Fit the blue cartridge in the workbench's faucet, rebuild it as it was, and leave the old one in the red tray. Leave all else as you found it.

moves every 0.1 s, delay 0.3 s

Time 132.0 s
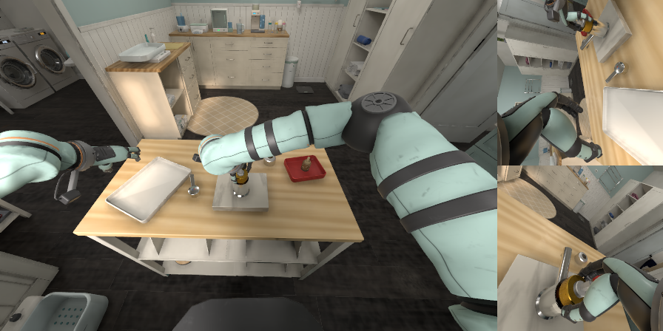C547 R493608338500600499554500584047t512510604i519570605m504570606e551537305 L408588332461582542426499433059t513496604i518425606m503425605e366558240

R501499499500446501500e540512493
R502499499499446501500
R502499500499448501500
R501498501500450501500
R501498502500450502500
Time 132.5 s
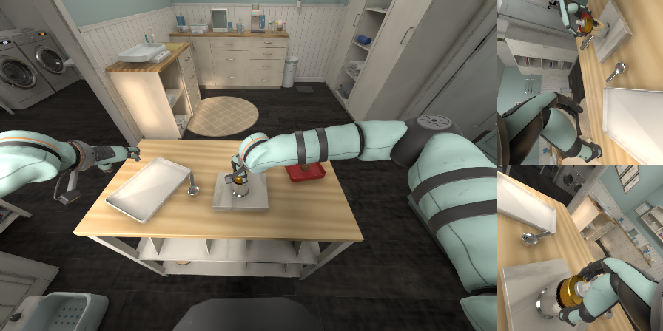C547 R492608338501600500458501591055t513506604i518573605m504573606e576546304 L408588332461582542426499433059t513496604i518425606m503425605e366558240

R501498501500449502500
R500498499500447502500t500506500i500495500m499495500
R500498499499446501500
R500498498499453501500i500495500m500495500
R500498498500467501500t500505500i499500500m500495500
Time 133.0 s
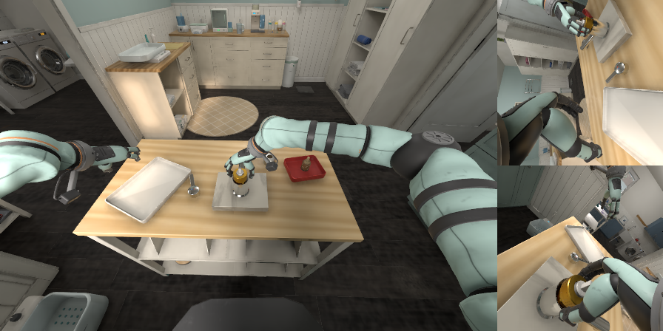C547 R493608338501600501400501505055t513506604i518573605m504573606e579554303 L408588332461582542426499433059t513496604i518425606m503425605e366558239

R501498498500490500500t500499500i500499500m500498500
R501499499500518499500t500504500i500497500
R502499499500537499500t500510499i500494500m500498499
R502498498500543500500t501513499i500492500m500497499e535489496
R501498499500544500500i499492499m500496499
